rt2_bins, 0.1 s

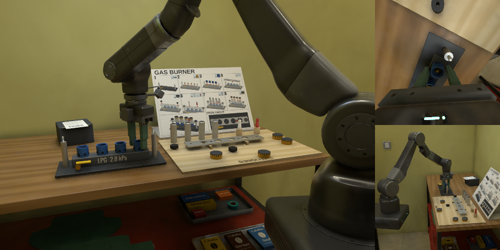R 437 440 62, 0 0 -100, -72 -70 0, 43. Base. Camera -409 337 325, 97 -6 -24, -6 -100 -1

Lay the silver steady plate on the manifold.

0 128 127 137 128 128 128 155 128 128 128
